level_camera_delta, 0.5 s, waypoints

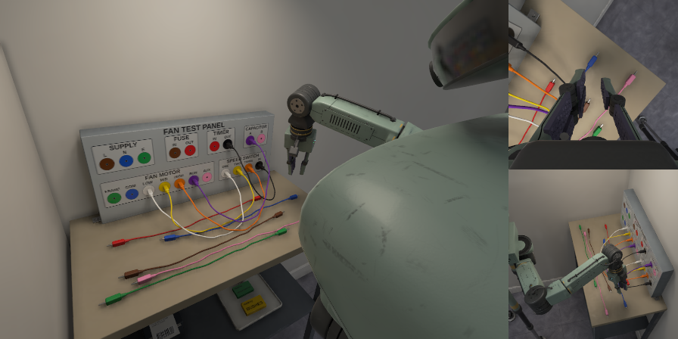R 167 382 771, 10 95 28, 93 1 -37, 22. Base. Camera 529, 3 46 89, 100 -7 0

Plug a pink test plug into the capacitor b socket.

R577595451499570500500 B500500500
